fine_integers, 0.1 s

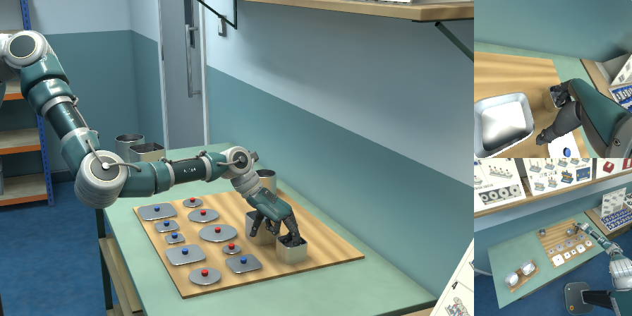R 62 -723 876, 11 1 -99, -30 -95 -4, 79, tips 15 -12 123, 20 103 125, 4 61 119, -12 104 122, -21 37 55. Base. Camera -1220 -682 1510, 95 4 -32, 3 -100 -2
6211,-72321,87616,-30736,4747,-1734,7947,1542,-1205,12303,1991,10349,12489,425,6135,11869,-1195,10385,12229,-2103,3746,5452,0,0,0

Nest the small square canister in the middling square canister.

6247,-72298,88478,-30724,4741,-1750,7723,1533,-1222,12326,2058,10605,12405,443,5416,11524,-1222,10774,12133,-2075,3689,5498,9,0,0
